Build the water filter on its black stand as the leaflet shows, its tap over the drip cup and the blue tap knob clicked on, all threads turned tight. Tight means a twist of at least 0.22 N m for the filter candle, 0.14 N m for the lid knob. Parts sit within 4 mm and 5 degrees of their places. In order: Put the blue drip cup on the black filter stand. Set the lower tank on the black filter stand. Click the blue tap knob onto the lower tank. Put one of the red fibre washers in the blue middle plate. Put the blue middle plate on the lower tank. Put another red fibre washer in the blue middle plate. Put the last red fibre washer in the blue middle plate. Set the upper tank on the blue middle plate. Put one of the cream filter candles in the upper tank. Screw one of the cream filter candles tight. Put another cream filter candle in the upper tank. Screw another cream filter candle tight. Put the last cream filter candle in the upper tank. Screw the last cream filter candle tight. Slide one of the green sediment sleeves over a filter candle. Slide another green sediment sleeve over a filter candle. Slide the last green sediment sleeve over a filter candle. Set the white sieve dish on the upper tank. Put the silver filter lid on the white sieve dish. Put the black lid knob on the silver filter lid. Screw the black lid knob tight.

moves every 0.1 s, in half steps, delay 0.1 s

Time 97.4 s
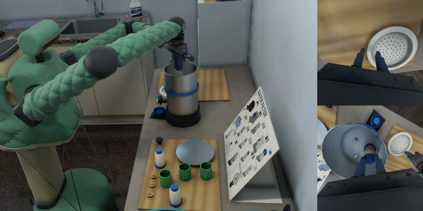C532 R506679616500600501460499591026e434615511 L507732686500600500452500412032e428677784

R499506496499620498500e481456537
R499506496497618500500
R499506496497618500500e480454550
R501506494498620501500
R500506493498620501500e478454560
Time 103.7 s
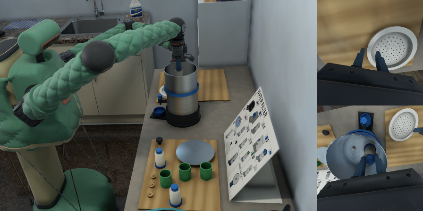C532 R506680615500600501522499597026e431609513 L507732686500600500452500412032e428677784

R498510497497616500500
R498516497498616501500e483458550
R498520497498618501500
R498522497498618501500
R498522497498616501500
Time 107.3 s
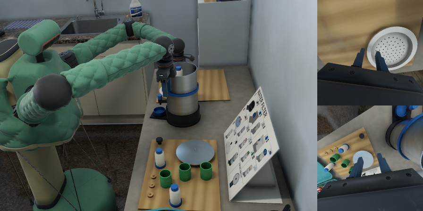C532 R490684554500600500516500599042e401622464 L507732686500600500452500412032e427677784

R477560420500428500500e478568441
R477560420500428500500e478572444
R477558420500430500500e473570448
R477558420500428500500e470566450
R478558421500430500500e469564456
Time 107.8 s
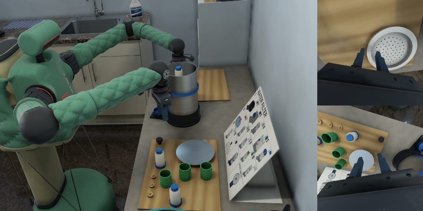C532 R484700533500600501451499587042e390640447 L507732686500600500452500412032e427677784

R478558421500428500500e466562458
R480554427500434500500e468558464
R480546435499440498500e471548472
R486532455499458498500
R492516476498476501500
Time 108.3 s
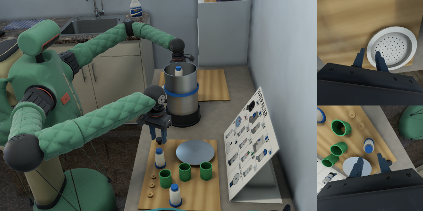C532 R480714515500600501413500550042e380653438 L507732686500600500452501412032e427677784

R496504491498490501500
hold
hold
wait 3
R498498504
R499496506
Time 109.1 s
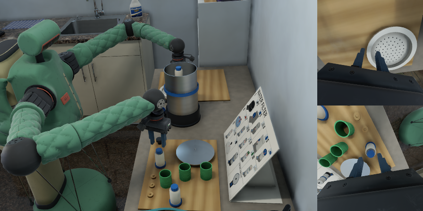C532 R479715513499600500410499544042e378656436 L507732686500600500452501412032e428677784

hold
hold
R497516502
R495532504
R496534501
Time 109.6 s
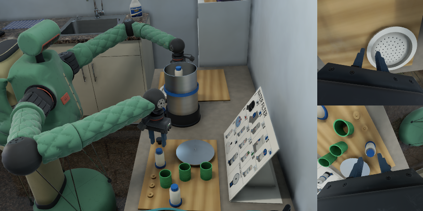C532 R479717514500600500410500544042e379656437 L507732686500600500452501412032e428677784

R497528500500500497500
R498524501
R498520501
R497510500e513494508
Re509492506
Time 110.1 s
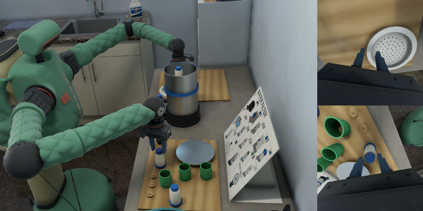C532 R479725514501600500410500544042e379659436 L507732686500600500452501412032e428677784

R497496502
R498498501500500500473
R498498501
hold
hold
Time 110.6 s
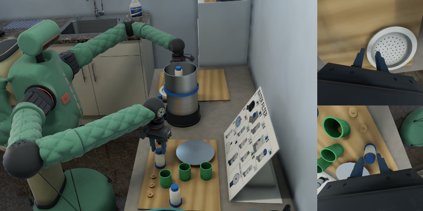C532 R479726514500600500410500544027e379658436 L507732686500600500452501412032e428677784

hold
hold
R500468507500496500500
R502438516500488500500
R506418538500464500500
R512410559500440500500e549454535
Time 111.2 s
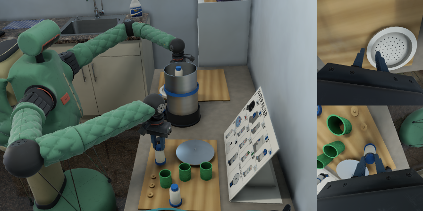C532 R479720515500600500408500540026e380657437 L507732686500600500452501412032e428677784

R516406571498430501500e558446544
R517410575499428498500e561452547
R517412575500426500500e561458547
R516412574500426500500e560458550
R516414574500428500500e559460551
